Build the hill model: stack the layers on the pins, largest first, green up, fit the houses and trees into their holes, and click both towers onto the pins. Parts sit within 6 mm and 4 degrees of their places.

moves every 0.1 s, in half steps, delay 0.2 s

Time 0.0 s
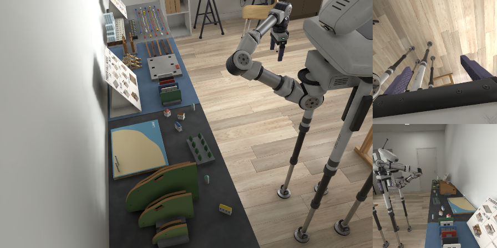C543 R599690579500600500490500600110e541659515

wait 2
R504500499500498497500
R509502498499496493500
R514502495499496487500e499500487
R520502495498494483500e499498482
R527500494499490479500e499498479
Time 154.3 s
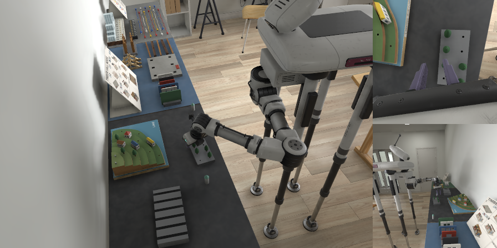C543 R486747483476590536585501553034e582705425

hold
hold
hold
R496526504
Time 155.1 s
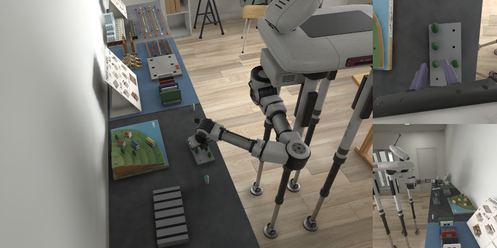C543 R490755484480590538588500547034e585710426

hold
R500502500
R500500500500500500466
hold
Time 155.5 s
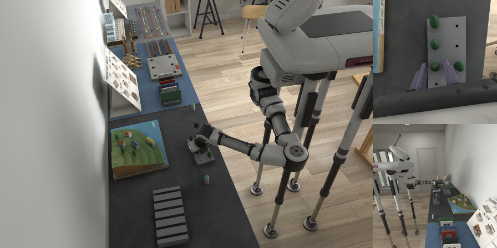C543 R489762484480590538588500548034e584713426

hold
hold
hold
hold
R500494500
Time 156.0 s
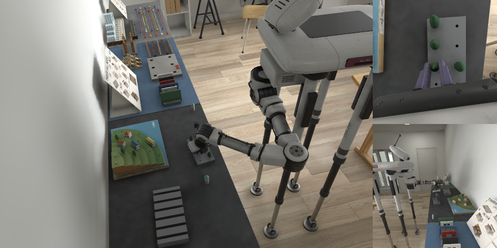C543 R489762484480590538588500548019e584713426

R499468501
R490442504
R458440517500498500500e444466492
R422456534500496500500e403468492
R399474547501494501500e383472497
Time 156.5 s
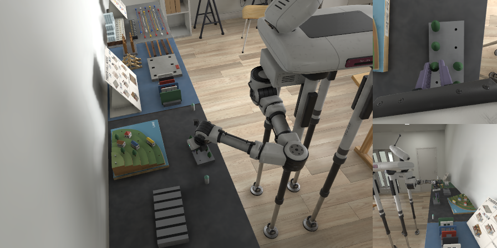C543 R489756484480590538588500548018e583710426

R393482549501492501500
R392484548501490501500
R390484546499490501500
R390488546499492501500e386478529
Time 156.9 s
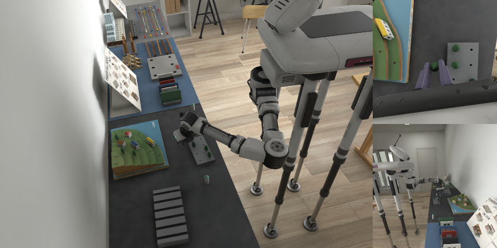C543 R471749493479590537586499551018e562705425

R392488548500492503500e394478535
R392492548500492503500e398488542
R392494548500492503500e397492551
R389498548499492501500e400494557
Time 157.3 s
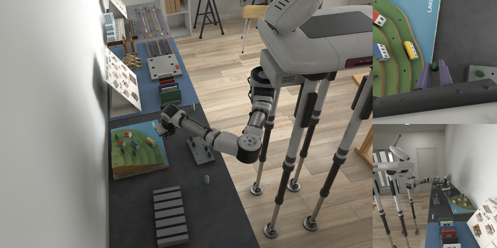C543 R449746502477590536583499556018e538701431

R389498548499490501500
R390502546500490503500
R390504546501492501500
R390504546501492501500
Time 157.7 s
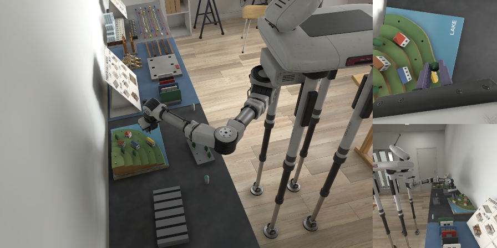C543 R427745512475590534580500560018e518699442

R390506546499492501500
R392506545497490503500
R396508544499490501500
R417520533e448494588
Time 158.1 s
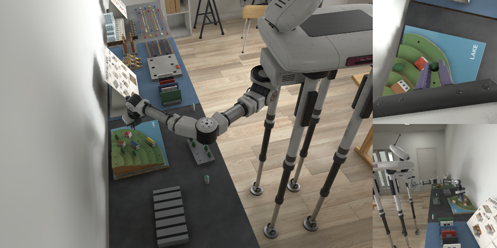C543 R405745522473590534577499564018e500701459

R442532523500496503500
R467530509
R489522502
hold
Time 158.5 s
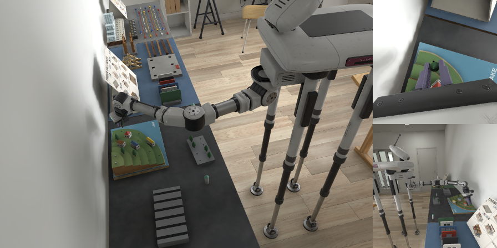C543 R388749530471590532574499568018e489701477

R500504497
R500502497
hold
hold
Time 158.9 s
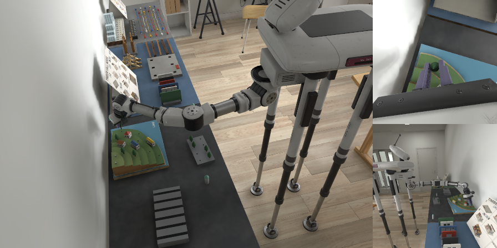C543 R387751531470590532573500568018e489702479

R499508499497500500500
R496516498496500498500
R497520500
R499516499
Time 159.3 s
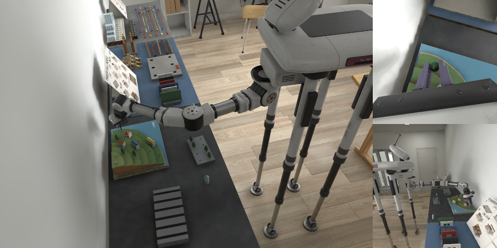C543 R387752530470590532573500568018e489702479

R500514500
R500512500
R501516501
R500516500
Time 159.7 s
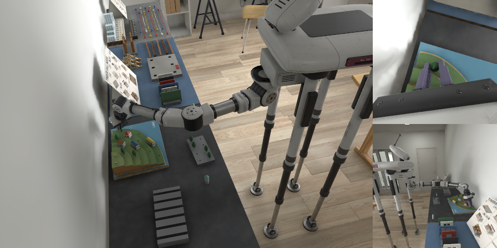C543 R386756530471591531573501568018e488704480

R500510500
R500504500
hold
hold
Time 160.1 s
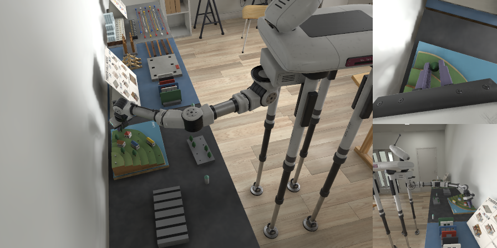C543 R386758530471591531573501568018e488705480

R500504500500500500511
hold
hold
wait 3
R500482500
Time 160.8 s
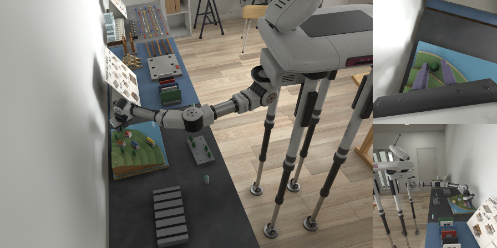C543 R386758530471591531573501568029e488705480

R503450497
R514426492500500500517
R535422484500504500500
R562444476500508500500
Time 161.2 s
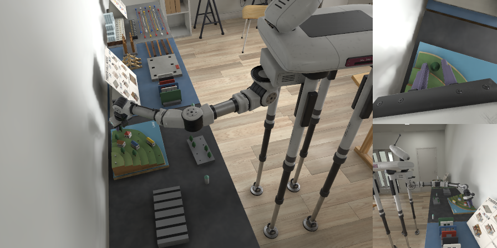C543 R386755530471591531573501568029e488704479

R589474467500514500500
R609498462501516499500
R613506461501518499500
R613506461500518497500
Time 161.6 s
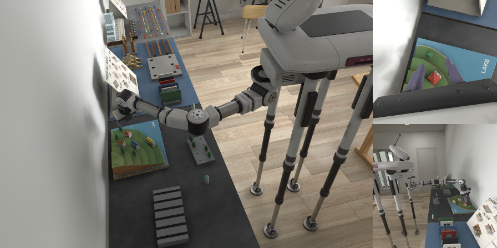C543 R398743526471590532577502564046e495700466

R613506461500518497500
R615506460501518499500
R615506460503518497500
R615506460503518497500e592464434
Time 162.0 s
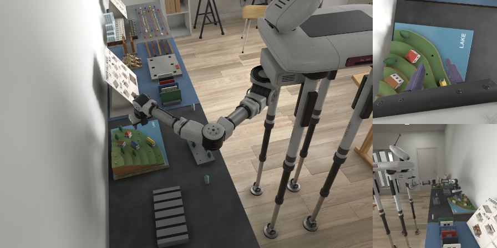C543 R420744518476591535584502555046e510704448

R613506461500518497500e594456440
R616506458500518497500e598480447
R616506461501518499500e601518456
R615506460501518499500e602520463
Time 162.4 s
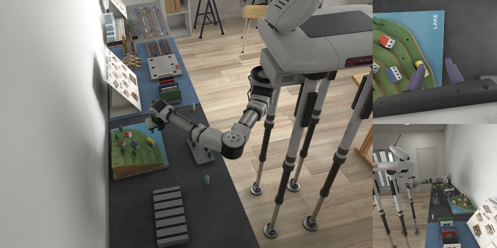C543 R443745509480591537590501544046e529701435

R613504461501518499500e603518470
R611506461501518499500e606516476
R606506462501516499500e603514484
R590512468500514497500
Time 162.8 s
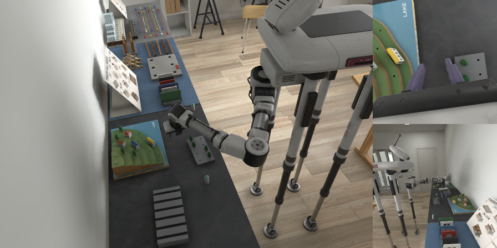C543 R466746501485590540594501533046e550705427

R566518477500510497500
R537522487501506499500
R516514494501504499500
R504504499
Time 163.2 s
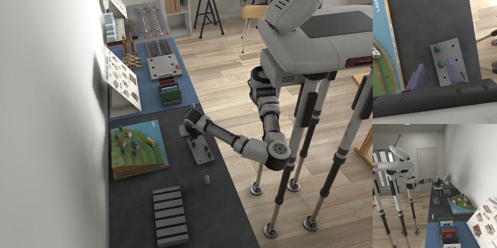C543 R484748495489590541597501524046e568708425

hold
hold
R498526504
R497552508e497522503
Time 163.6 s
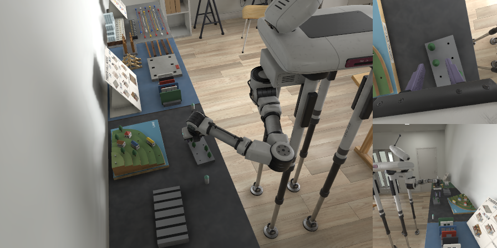C543 R487750494490590542597500523046e570710425

R498562510e500524503
R498550504
R501530501
R500512500
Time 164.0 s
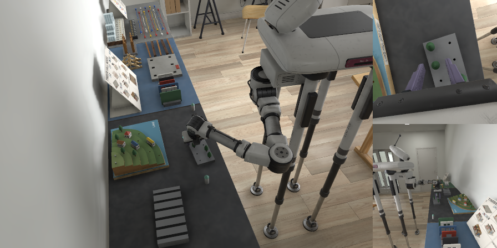C543 R486758495490590542597500523046e570713425

hold
R500500500500500500460
R500500500500500500460
R500500500500500500460
hold
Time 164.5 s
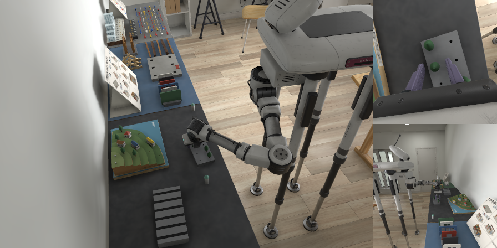C543 R486762495490590542597500523046e570715425

R500500500500500500461
hold
hold
hold
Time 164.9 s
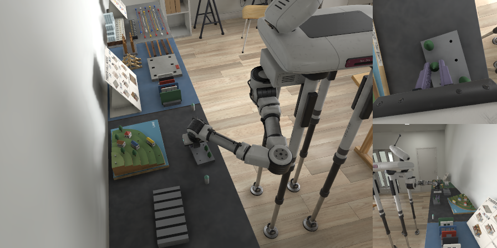C543 R486762495490590542597500523019e570715425

R500494500
R497468500
R490442501500498500500
R457438507500488500500e459464497
R422450512500476500500e431464501
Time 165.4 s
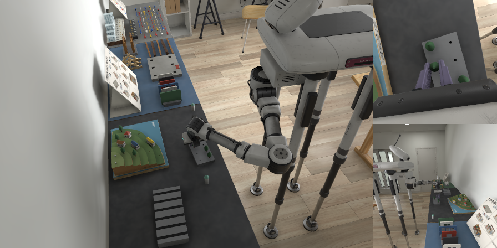C543 R486758495490590542597500523018e570714425

R396464517500468500500e413466506
R389472518500466500500e410468512
R385476519500464500500e410474517
R383480518499464501500e408472524
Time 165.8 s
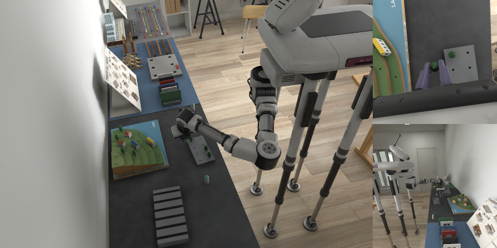C543 R470748498484590540592499539018e558707426

R383486518500464503500e411474530
R383494518500464503500e414480533
R382496516500462503500e416484539
R383502515499462501500e415482546
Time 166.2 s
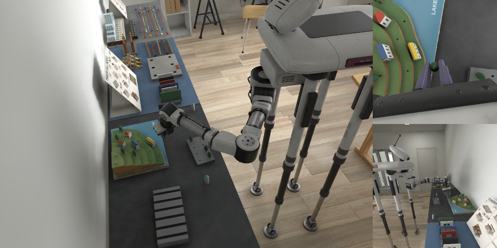C543 R447744502475590535580499560018e539702430

R386506515500464500500e419484550
R392508515500466500500
R413520512499472501500
R439530507499480501500
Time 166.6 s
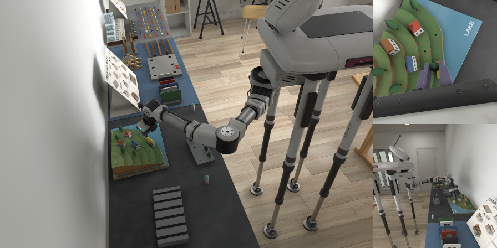C543 R423745506467590528563499578018e521698440

R469532502
R489522500
R499510499
R501504499
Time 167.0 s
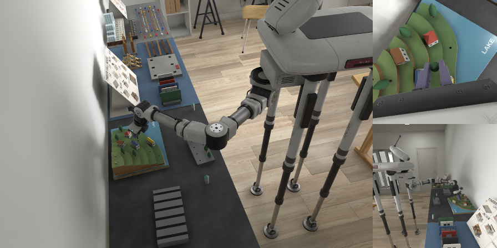C543 R413750507464590524553499585018e512700447

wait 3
R500504500
R500508500
R500510500499500501500
R500512500
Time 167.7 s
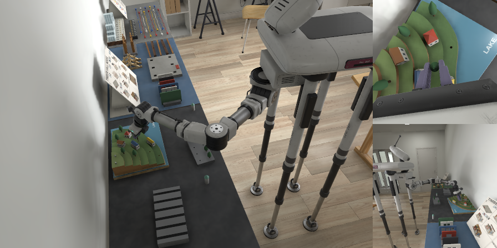C543 R413751507464590523553499585018e512700447

R501514501
R500514500
R500514500
R500516500
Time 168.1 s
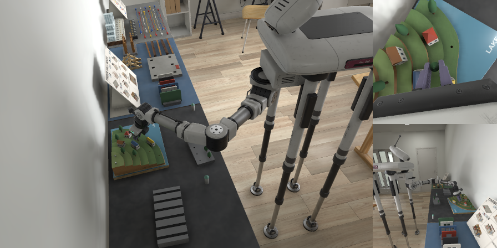C543 R413753507464590523553500585018e512702447

R500512500
hold
hold
R500502500499500499511
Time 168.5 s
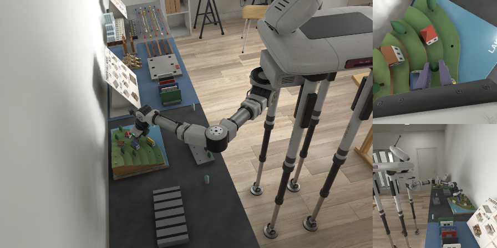C543 R413756507463590523553500585018e512703447

hold
hold
hold
hold
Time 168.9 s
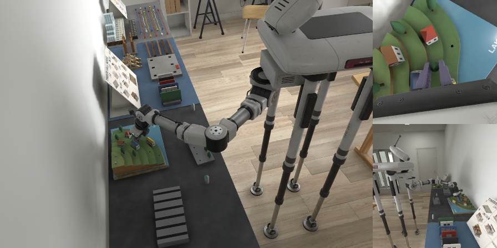C543 R413756507464590523553500585018e512703447

hold
R500482500
R501450499
R516428496501502501517e515460489
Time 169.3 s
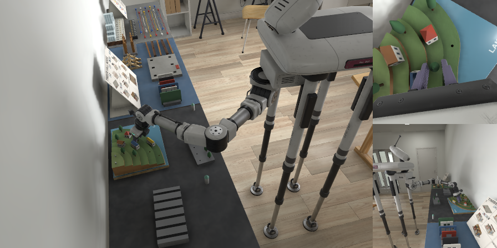C543 R413756507464591522553500585029e512703447

R540426496500506500500
R568448497500514500500
R596478501501522499500
R615506501501526499500e574512448
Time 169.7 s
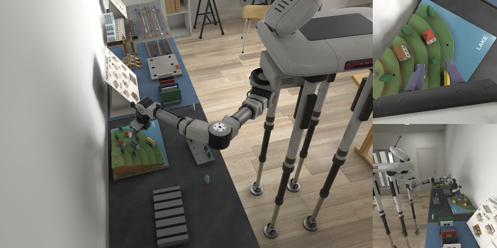C543 R418742507464590523555500583046e514697445

R622514499500526500500e580512451
R622514499500526500500e585512454
R625516500500526497500e584520461
R622514499500526497500e586520464
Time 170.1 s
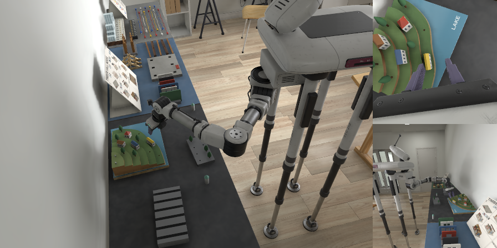C543 R440743506468590529569501573046e529697435

R622512499499528499500
R620514501500528500500e589518475
R615514501501526499500e590516480
R596518498501520499500
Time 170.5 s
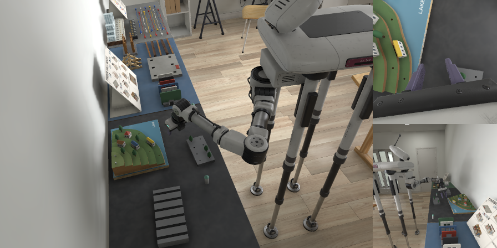C543 R465745506474591533581501559046e546701428

R569524499500514497500
R541526500500510497500
R517514501
R506504500500502500500
